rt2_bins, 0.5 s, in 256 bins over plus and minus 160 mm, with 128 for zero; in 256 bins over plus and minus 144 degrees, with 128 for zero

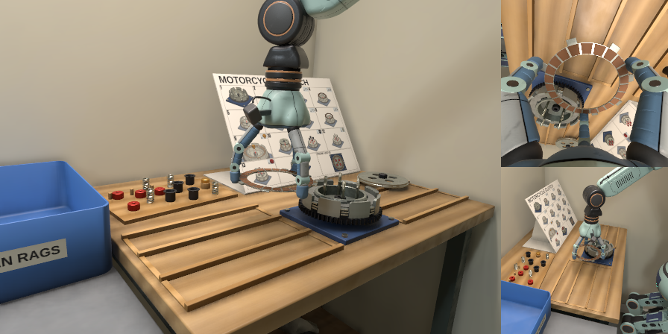R 388 252 93, 0 0 -100, 100 -3 0, 128, tips 0 -74 147, 62 35 147, -62 35 147. Base. Camera -110 584 258, 85 -47 -24, -48 -88 4

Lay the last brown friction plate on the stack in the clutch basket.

0 114 40 146 128 128 135 53 128 128 128 128 128 128 128 128 128 128 128 128
